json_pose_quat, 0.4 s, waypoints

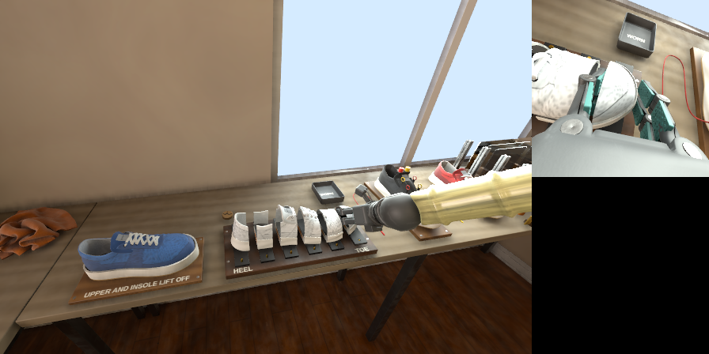R 715 -207 56, 68 22 -70, 30 -95 0, 53. Camera 139 10 565, 83 9 -55, 11 -99 0
{"arm": {"position": [0.715, -0.207, 0.056], "rotation": [0.060, -0.911, -0.139, -0.383], "gripper": 0.053}}

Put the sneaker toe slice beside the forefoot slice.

{"arm": {"position": [0.714, -0.208, 0.047], "rotation": [0.060, -0.912, -0.139, -0.382], "gripper": 0.043}}
